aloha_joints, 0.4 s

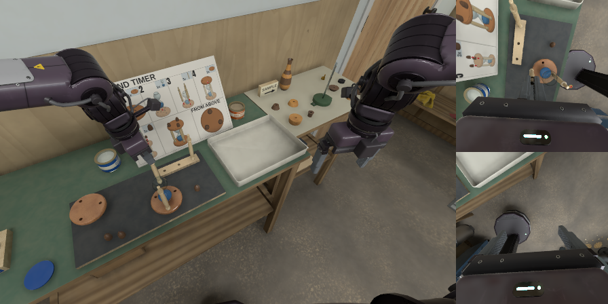R joints -17 130 17 123 -64 29 141, 398 -322 234, 0 0 -100, 0 -100 0, 110. L joints 119 34 -126 96 -57 22 88, 539 151 173, 8 -15 -98, -90 -43 0, 7. Torso joints 786. Base. Camera 133 -12 634, 65 -10 -75, -15 -99 0
[2.074, 0.588, -2.208, 1.677, -1.000, 0.379, 1.541, 0.06, -0.290, 2.263, 0.296, 2.143, -1.119, 0.504, 2.468, 1.00, 0.786, 0.000, 0.000, 0.000]

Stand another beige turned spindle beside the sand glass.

[2.063, 0.719, -2.174, 1.818, -1.047, 0.311, 1.452, 0.00, -0.297, 2.264, 0.296, 2.141, -1.115, 0.500, 2.468, 1.00, 0.787, 0.000, 0.000, 0.000]
